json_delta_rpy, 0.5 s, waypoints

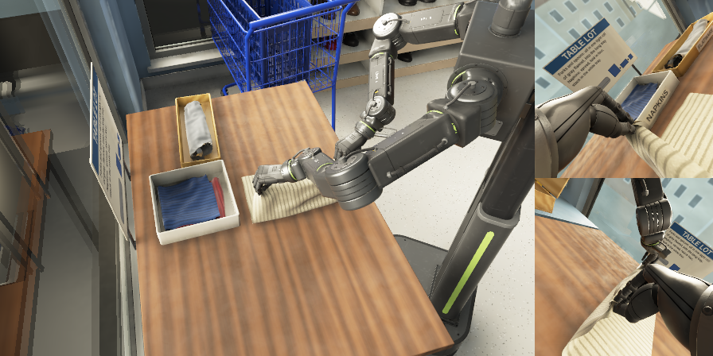R 340 142 935, 4 28 -96, 56 79 26, 0, tips 12 28 104, 18 39 104, 4 41 107, -11 38 102, -23 40 92. L 543 307 935, 33 9 -94, -91 -25 -34, 0, tips 13 -29 106, 19 -39 105, 4 -41 106, -11 -38 102, -23 -40 92. Base. Camera 127 1059 1906, 31 -60 -74, -90 -43 -3

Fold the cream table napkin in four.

{"right": {"position": {"x": 30.5, "y": -39.7, "z": -11.1}, "rotation": {"roll": -6.2, "pitch": -3.4, "yaw": -1.7}, "thumb": {"thumb_x": 2.6, "thumb_y": 18.3, "thumb_z": -6.7}, "index": {"index_x": -2.6, "index_y": -10.7, "index_z": -5.3}, "middle": {"middle_x": 0.2, "middle_y": -9.2, "middle_z": -5.1}, "ring": {"ring_x": 0.0, "ring_y": -0.1, "ring_z": -0.1}}, "left": {"position": {"x": 34.9, "y": -39.8, "z": -10.0}, "rotation": {"roll": -5.9, "pitch": 2.4, "yaw": 3.6}, "thumb": {"thumb_x": 1.6, "thumb_y": -27.0, "thumb_z": -10.4}, "index": {"index_x": -2.4, "index_y": 10.3, "index_z": -4.7}, "middle": {"middle_x": 0.3, "middle_y": 6.7, "middle_z": -3.8}, "ring": {"ring_x": 0.0, "ring_y": -0.3, "ring_z": 0.0}, "little": {"little_x": 0.0, "little_y": -0.7, "little_z": 0.0}}, "base": {"forward": -0.1, "left": 0.0, "turn_left": 0.0}}
